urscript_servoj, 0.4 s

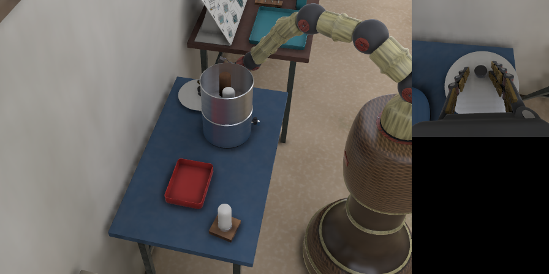R joints 42 63 23 61 113 34 38, 761 -475 53, 81 -4 -58, -6 -100 0, 59. Torso joints 256. Camera 685 1137 1531, 3 -66 -75, -100 0 -4
servoj([0.7416, 1.1026, 0.4092, 1.0588, 1.9675, 0.5938, 0.6621])
rq_move(142)
set_torso([0.256])

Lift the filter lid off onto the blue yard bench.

servoj([0.7516, 0.9918, 0.4041, 1.1659, 1.8863, 0.5669, 0.7291])
rq_move(141)
